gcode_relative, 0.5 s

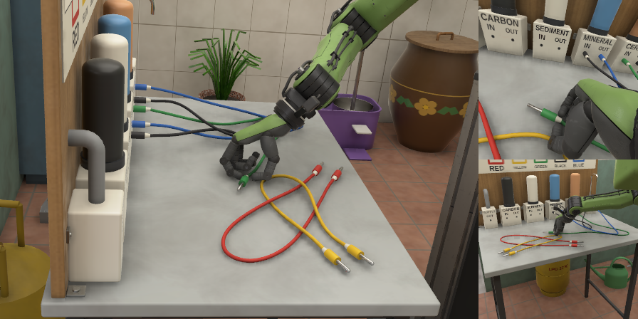R 389 -414 776, 33 14 -93, 35 -94 -2, 7, tips 18 32 106, 18 63 108, 6 44 74, -10 40 66. Base. Camera 1356 91 1317, -80 -43 -41, -51 85 9

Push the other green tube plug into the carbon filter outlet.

G91 G1 X0.0 Y0.0 Z0.0 A0.0 B0.0 C0.0 S0.5
M100 (thumb) -0.1 6.0 0.1
M100 (index) 1.0 -8.7 0.4
